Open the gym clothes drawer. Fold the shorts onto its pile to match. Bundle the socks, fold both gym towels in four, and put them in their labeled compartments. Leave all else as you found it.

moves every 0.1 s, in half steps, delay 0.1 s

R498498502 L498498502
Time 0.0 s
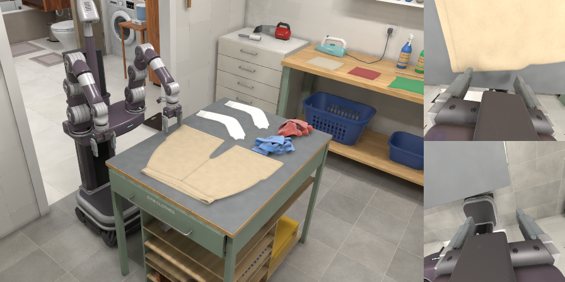C532 R375763647500600500432500427094e340663690 L455758702499600500432500426094e415667748

R498496502 L498496502
R498488502e500490500 L498488502e500490500
R500478500e500480500 L500478500e500480500
R500468500e502468498 L500468500e502468500
R498462502e500460500 L498460502e500460500
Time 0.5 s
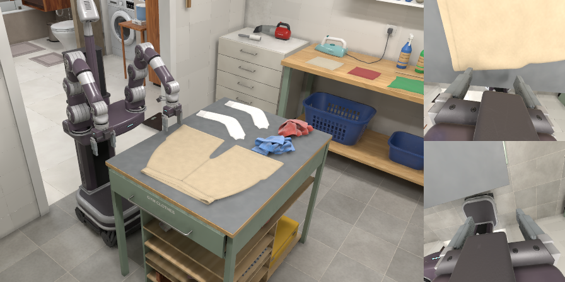C532 R375761647500600500432500427094e340661690 L455756702499600500432500426094e415665748

R498452502e498454502 L498452502e498454502
R498444502e496454504 L498444502e496454504
R500444502e496454504 L500446502e498454502
R500452502e500456500 L500452502e500456500
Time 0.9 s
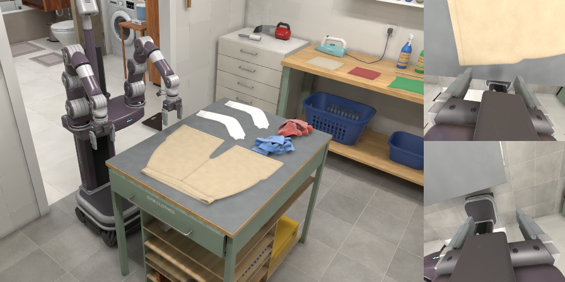C532 R375751647500600500432500427094e340652691 L455746702499600500432500426094e415657749

R498456502e502456498 L498456502e500456500
R498456500e500456498 L498456500e500456500
R498456500e500456500 L498454500e500456500
R498454502e500456500 L498454502e500456500
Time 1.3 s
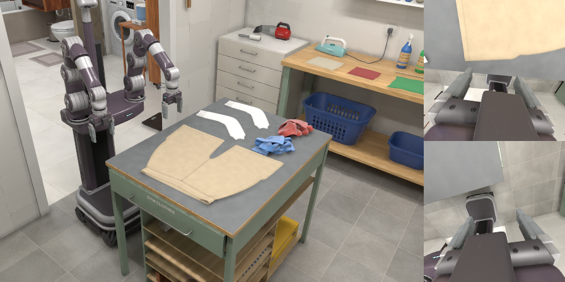C532 R375742647500600500432500427094e340643691 L455737702499600500432500426094e415647749

R500452502e500456502 L498452502e500454500
R500452502e500454500 L500452502e500454500
R498452502e500452500 L500452502e500454500
R498454502e500454500 L498454502e500454500
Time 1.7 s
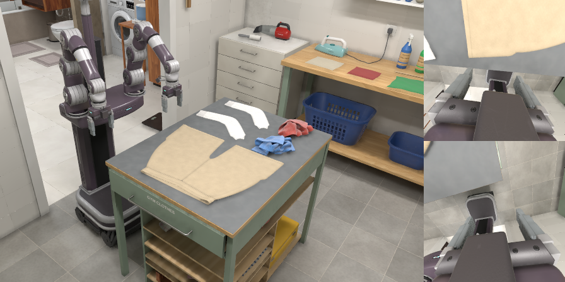C532 R375732647500600500432500427094e340634691 L455727702499600500432500426094e415637749

R498454502e500456500 L498454502e500456500
R498454502e500454500 L498454502e500456500
R498456502e502454498 L498454502e500456500
R500454500e500454500 L498454502e500456500
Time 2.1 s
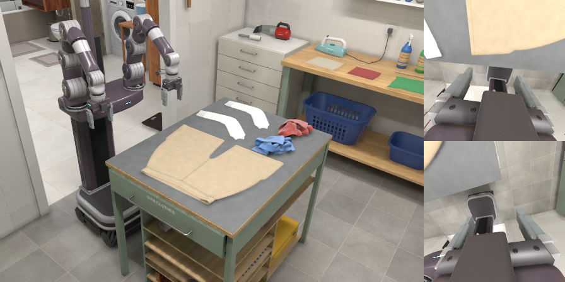C532 R375723647500600500432500427094e340624691 L455718702499600500432500426094e415628749

R498454502e500456500 L498454500e500456500
R498452502e498456502 L498454502e500456500
R498454502e500456500 L498454502e500456500
R498454502e500456500 L500454502e500456500
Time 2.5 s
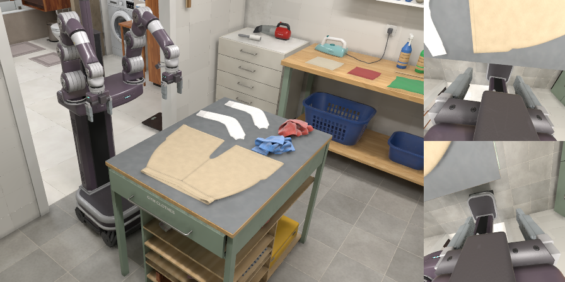C532 R375713647500600500432500427094e340615691 L455708702499600500432500426094e415619749

R498458502e502456498 L500458502e502458500
R500466500e504458496 L498466502e502460498
R500476500e505468493 L498476502e502468498
R498486502e502482498 L498486502e502482498
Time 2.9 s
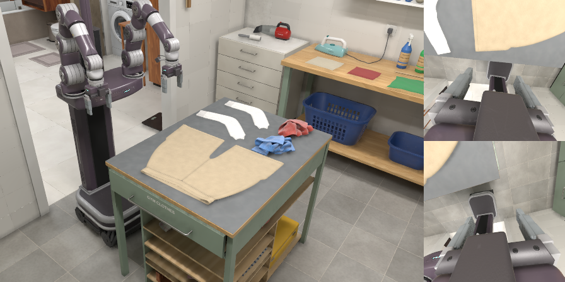C532 R375705647500600500432500427094e340606690 L455700702499600500432500426094e415610748

hold
hold
hold
hold
B500498500
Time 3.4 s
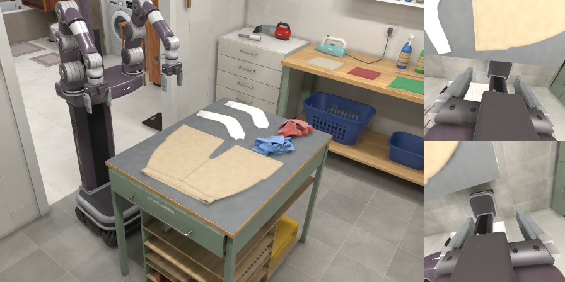C532 R375704647500600500432500427094e340603690 L455699702499600500432500426094e415607748

B501494501
B503486501
B505478502
B507471502
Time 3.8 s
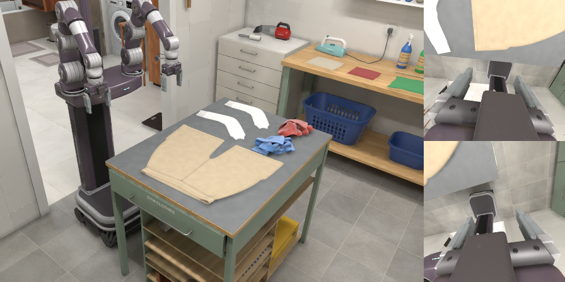C532 R374703646500600499432500427094e339603688 L454698701499600500432499426094e414607746

B509464503
B510458504
B511452504
B513446504
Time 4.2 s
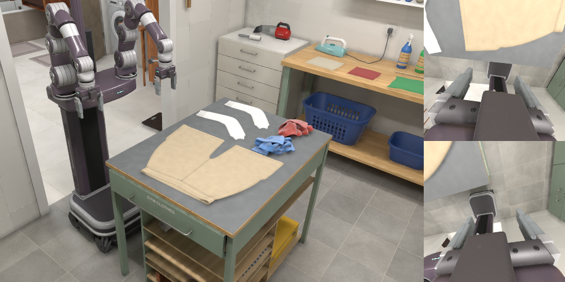C532 R368703632500600500433500426094e332603675 L447698689499600500433499426094e407607734

B514441505
B515437506
B515434506
B516431506
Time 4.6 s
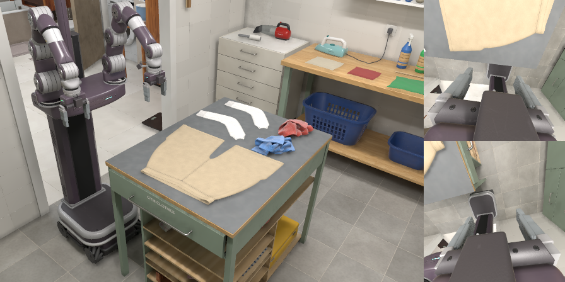C532 R357703611500600500434500425094e321603653 L435698668499600500434499425094e395607713

B517429506
B517428506
L498498498 B517428506
B517428506
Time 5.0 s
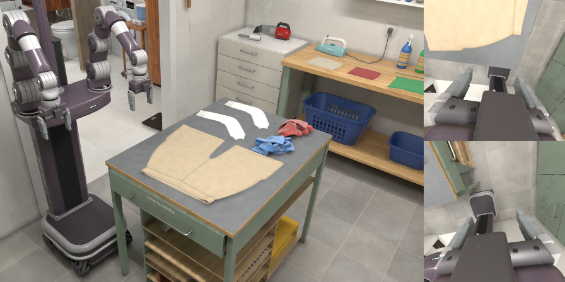C532 R344703585500600500435500424094e308603626 L422698643499600500436500424094e380607687

B517428506
B516431506
B516434506
B515438505
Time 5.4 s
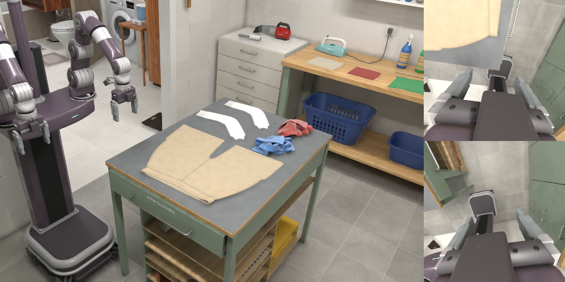C532 R332703557500600500436500423094e295603598 L409698617499600500437500422094e366607661

B514441505
B513446504
B511452504
B509458503
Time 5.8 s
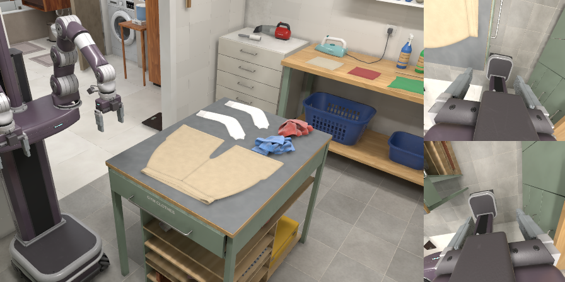C532 R322703535500600500437500422094e285603575 L398698596499600500438500422094e355607639

B508464503
B507472503
B505479502
B503486501
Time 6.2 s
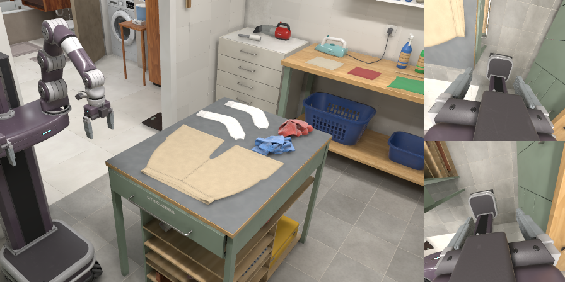C532 R316703521501600500438500421094e278603561 L391698582500600500439500421094e348607625

B502493500
B506498500
B518500500
B533500500
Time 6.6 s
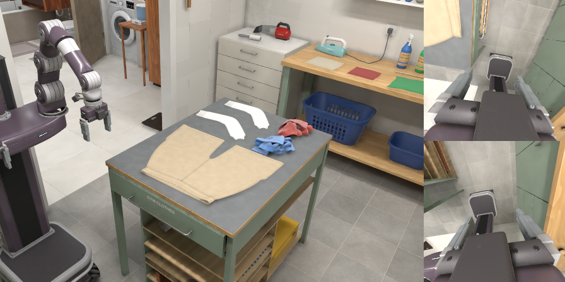C532 R315703517501600500438500421094e277603557 L390698579500600500439500421094e347607621

B546500500
B554500500
B558500499
B557500499
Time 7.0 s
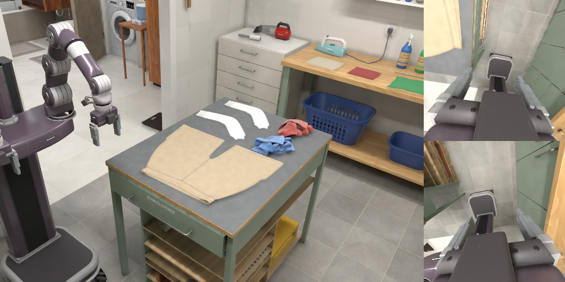C532 R329703506500600500438500421094e291603546 L404698568499600500439500421094e361608610

B551500500
B542500500
B529500500
B514500500
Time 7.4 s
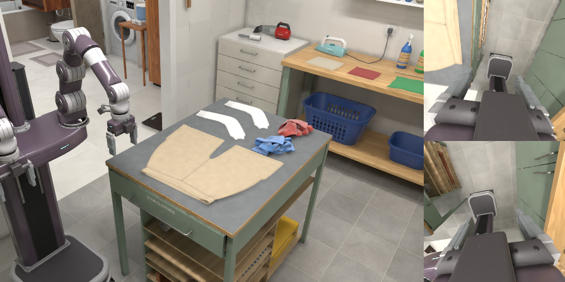C532 R347704493500600500438500421094e308603533 L422699555499600500439500421094e377607597

hold
hold
hold
hold
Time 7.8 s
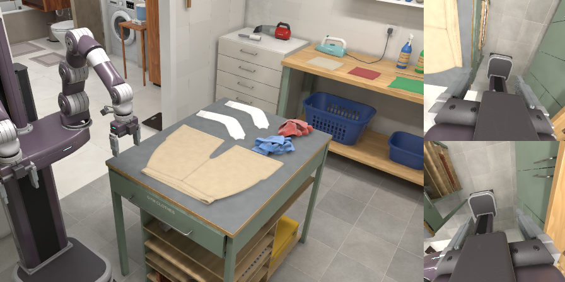C532 R348703491501600500438500421094e310603532 L423698553500600500439500421094e380607596

hold
hold
hold
hold
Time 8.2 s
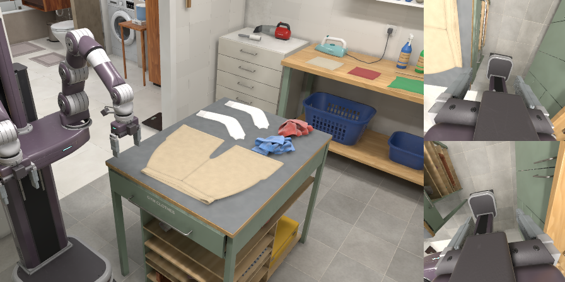C532 R349704491500600500438500421094e311603531 L424699552499600500439500421094e381607595

hold
hold
hold
R502506502500498502500
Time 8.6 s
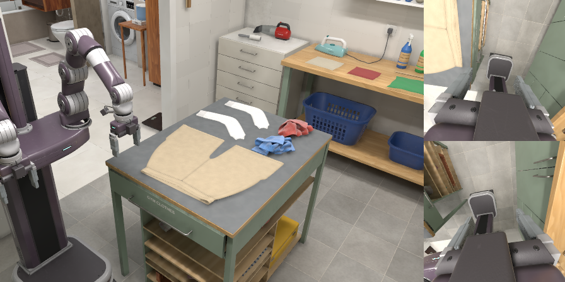C532 R349703491500600500438500421094e311603531 L424698553499600500439500421094e381607595

R507520505503492506500
R513540511503484510500
R520560516505476516500
R524580524506470520500
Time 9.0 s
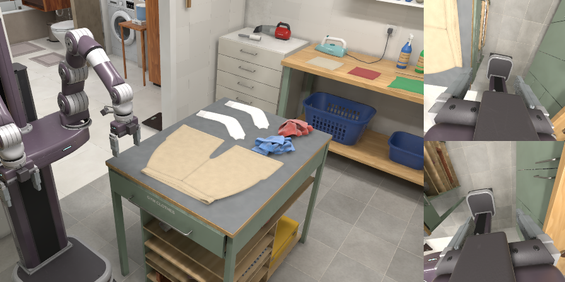C532 R350708492496600501443499418094e315605528 L424698553499600500439500421094e381607595

R527600530506464522500
R526616538504458524500
R530634541502456520500e613592481 Le500498500
R542652540497460510500
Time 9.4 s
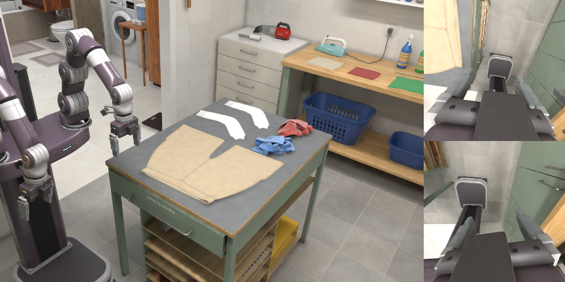C532 R356728497479598502466495406094e335616519 L424698553499600500439500421094e380607595

R567666534489468493500
R607676528487482469500
R648670532491500443500
R673648544503516425500
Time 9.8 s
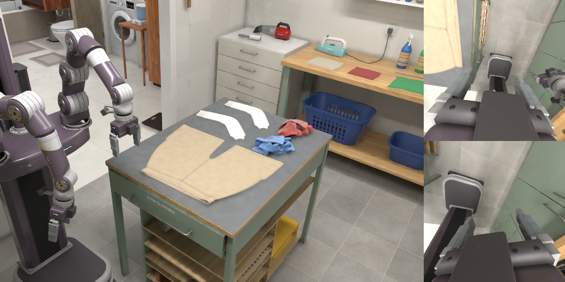C532 R371763504481598492487489401094e358642520 L424698553500600500439500421094e380607595

R679614563520526416500e545618508
R664580579536528418500e529610505 Le502500500
R642552601555526424500e513608505 Le502500498
R609528616568522435500e503606506 Le502500496
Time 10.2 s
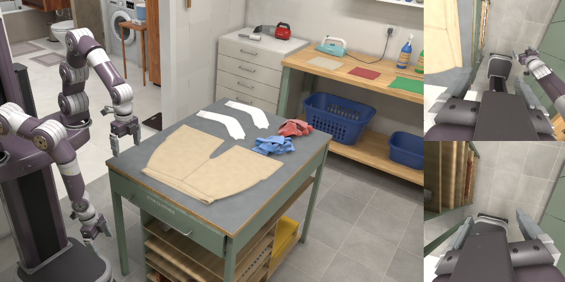C532 R406789517532595501471511405094e368668522 L424698553499600500439500421094e380607595

R574512624576514449500e497602506 Le504502498
R542498623579508460500e491596507 Le504502498
R515486613578504471500e487588507 Le504502498
R494480603575498481500e485578507 Le504502498
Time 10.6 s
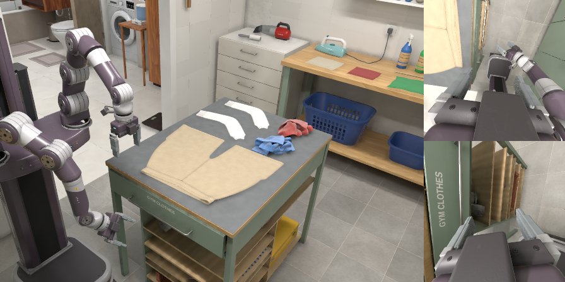C532 R423794541565567537474565428094e368688525 L424698553499600500439500421094e380607595

R480476586567494488500e485568507 Le504502498
R474476569558492493500e482556506
R473478551546492496500
R477482534532494499500
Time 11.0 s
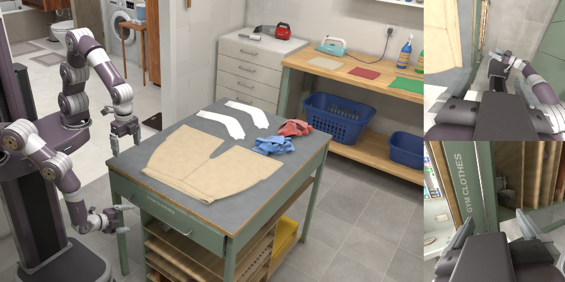C532 R421790560568537563482592465094e365702527 L424698553499600500439500421094e380607595

R488486517518496498500
hold
R498496502
R498498500502500500500
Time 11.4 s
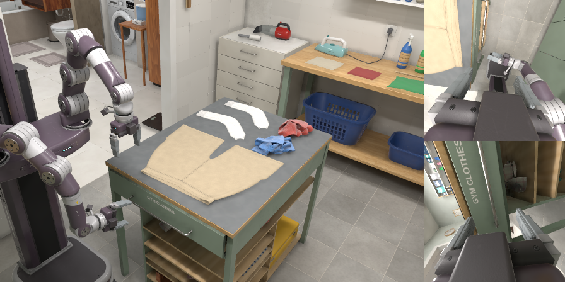C532 R418788565566526570484596479094e364706528 L424698553499600500439500421094e380608595

hold
R500500502500500500485
R509502513
R520504522500500500472
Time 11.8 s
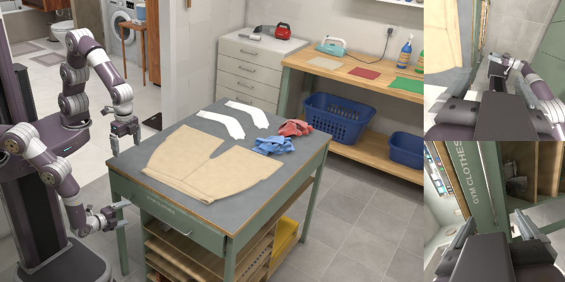C532 R418788565566526570484597480078e364706528 L424698553499600500439500421094e380608595

R529506533
R534508537500500500488
R532508537
R529508533500500500497
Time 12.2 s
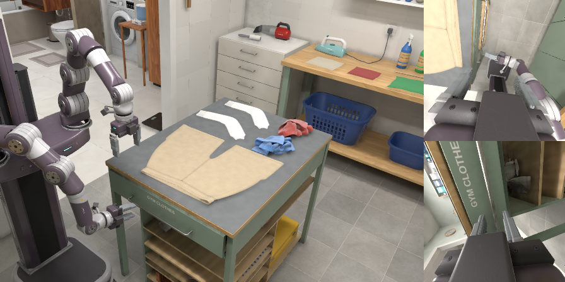C532 R424790571566526570484597480038e365709533 L424698553499600500439500421094e380608595

R527508530
R522508524
R514504517
R509502511
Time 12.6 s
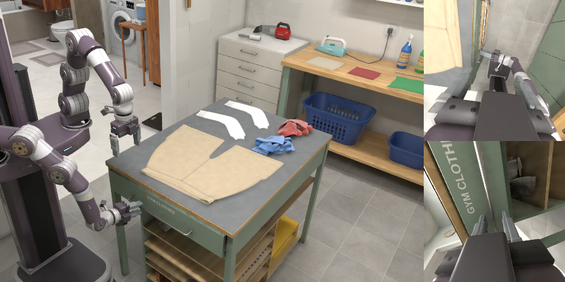C532 R430792578566526571484597480035e365713539 L424698553499600500439500421094e380608595

hold
hold
hold
hold
hold
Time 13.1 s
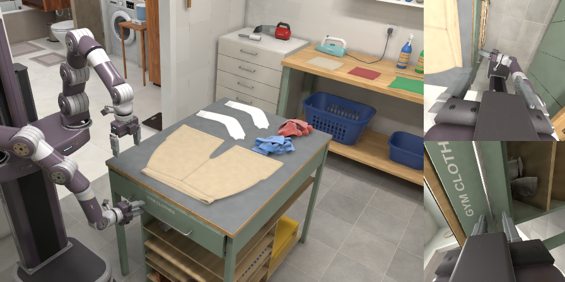C532 R431792579566526570484597480035e365714540 L424698553499600500439500421094e380608595

R496498500
R496496498
hold
R498498500
hold
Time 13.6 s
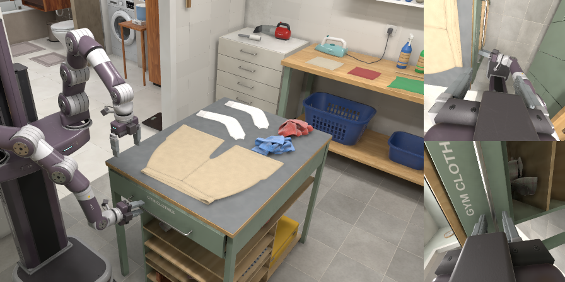C532 R431792579566526570484597480035e366713540 L424698553499600500439500421094e380608595

R498498500500500498492
hold
R498498500500500500500
R498498500500500500492
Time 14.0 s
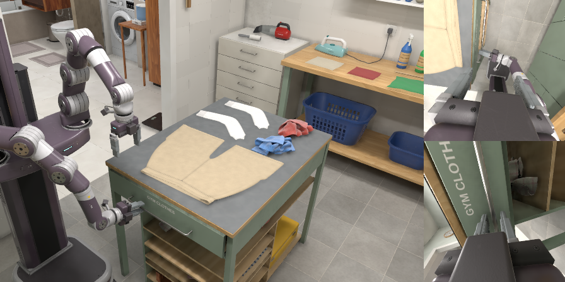C532 R431792579566525570484597480027e365714540 L424698553499600500439500421094e380608595

hold
R498498500500500500492
hold
R498498500500500500495
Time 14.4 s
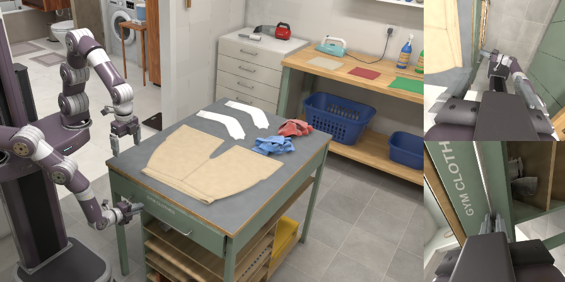C532 R431792579566526570484597480011e365714540 L424698553499600500439500421094e380608595

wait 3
R498498500502500502496
hold
hold
R496498498
R493498495
R489498489
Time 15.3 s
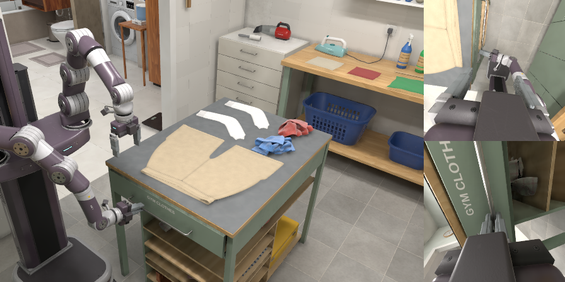C532 R431792579566525571485597480009e365714540 L424698553499600500439500421094e380608595

R484498483
R480498478
R475498472
R471498467
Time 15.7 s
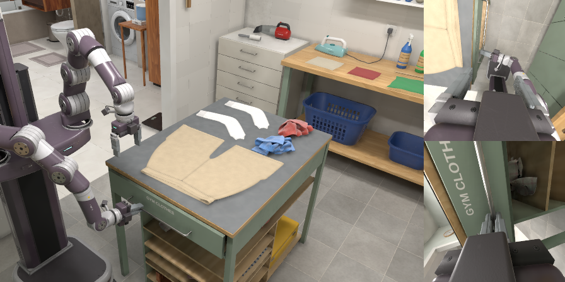C532 R430792578566525571485597480009e365713538 L424698554499600500439499421094e380608595

R469498465
R471496467
R471496467
R468496463
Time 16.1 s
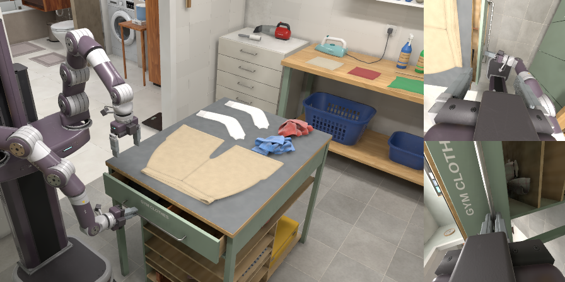C532 R424792570566526571485597479009e364712533 L424698553499600500439500421094e380608595

R466496459
R462496455
R462496455
R459496454
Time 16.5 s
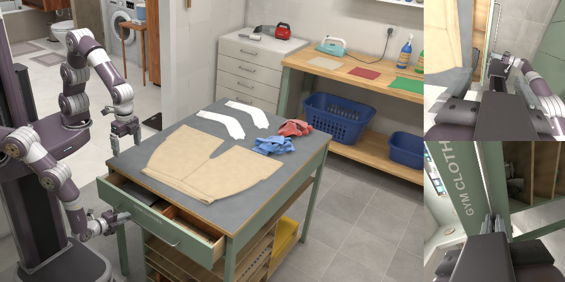C532 R417792562566526571485597479009e363710525 L424698553499600500439499421094e380608595

R459496452
R457496450
R457496452
R459496452
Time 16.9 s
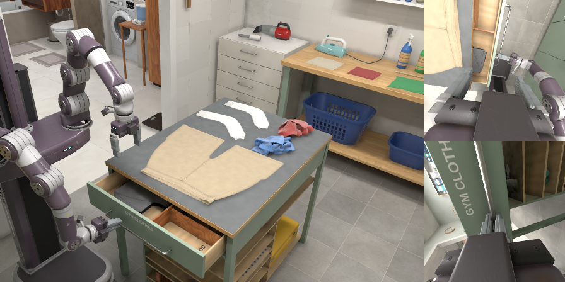C532 R409793552565526571484596479009e359710516 L424698553499600500439499421094e380607595

R459496452
R457494452
R459494452
R459494454
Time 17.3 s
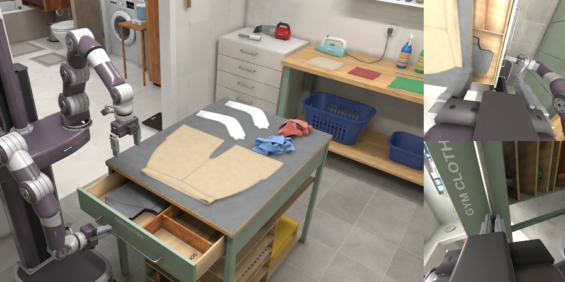C532 R401793541565526571484596479009e353709506 L424698553499600500439499421094e380607595

R462494455504504500500
R464494457
R466494459
R468494463
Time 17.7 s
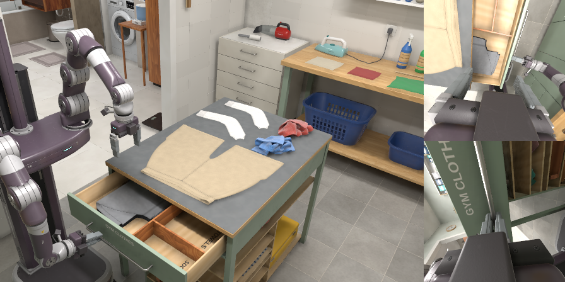C532 R393793531565526571484596479009e347709498 L424698553499600500439499421094e380607596

R471494467e468504479
R473494470
R475494472
R478494476
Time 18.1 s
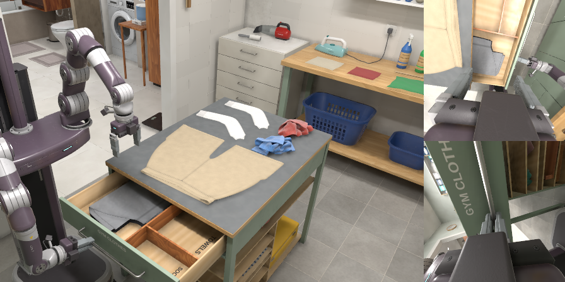C532 R387793524565526571484596479009e340710493 L424698553499600500439500421094e380607595

R480494478
R484494483
R489494489
R493494495
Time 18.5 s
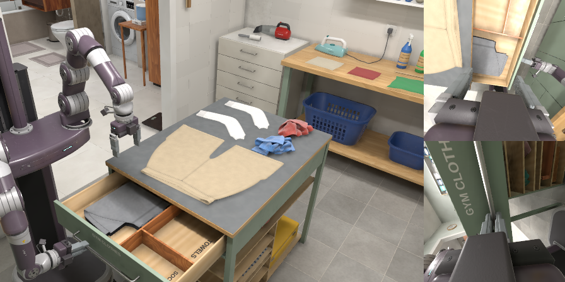C532 R383793519565526571484596479009e337710489 L424698553499600500439500421094e380607595

hold
hold
hold
R491494493
R487494485
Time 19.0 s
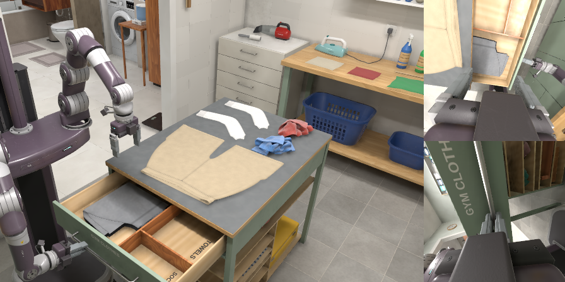C532 R383793518565526571484596479009e336710489 L424698553499600500439500421094e380607595

R482494482
R482494484
R482494484
R485494485
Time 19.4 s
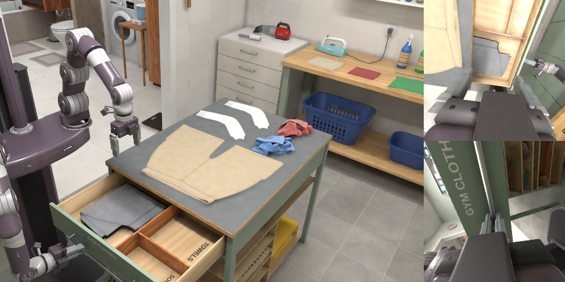C532 R380793514565526571484596479009e333710487 L424698553499600500439500421094e380607595

R489494491
hold
hold
R491494493
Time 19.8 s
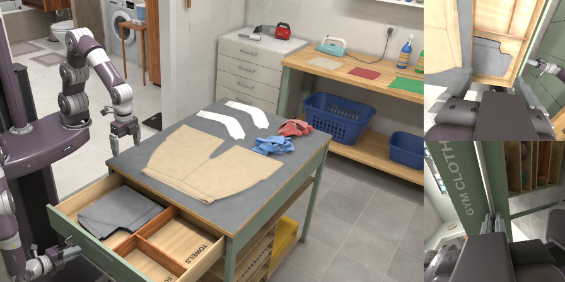C532 R378793512565526571484596479009e331710486 L424698553499600500439500421094e380607595

R485494485
R482494482
R482494484
R482494484
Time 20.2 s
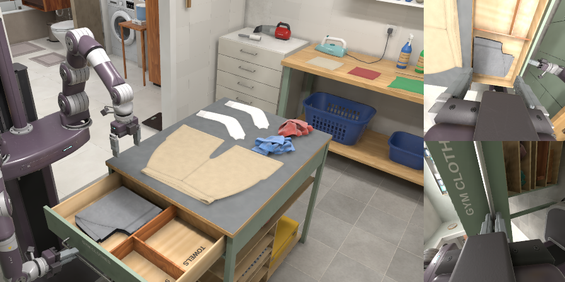C532 R376793509565526571484596479009e329711484 L424698553499600500439500421094e380607595

R485494485
R489494491
hold
hold
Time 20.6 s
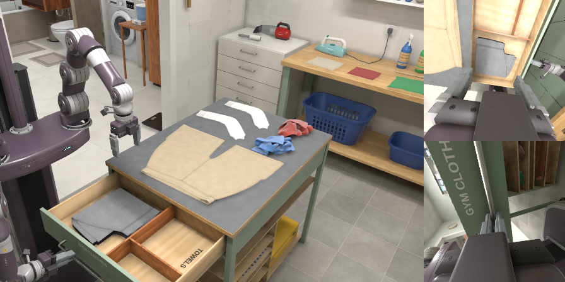C532 R373793506565526571484596479009e327711483 L424698553499600500439500421094e380607595

hold
R494494497
R489494491
R487494487
R487494487
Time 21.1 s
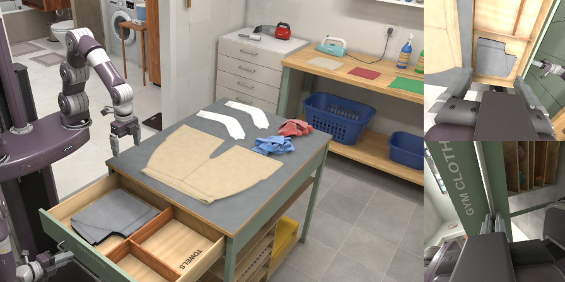C532 R372793505565526571484596479009e326711482 L424698553499600500439500421094e380607595

R487494487
R487496489
hold
R496496498
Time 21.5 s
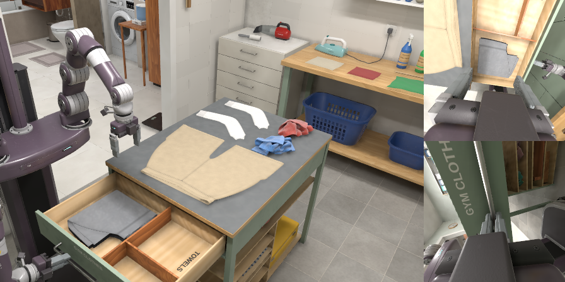C532 R370793502565526571484597479009e324712481 L424698553499600500439500421094e380607595

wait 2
R494496497
R489496491
R485496485
R480496480
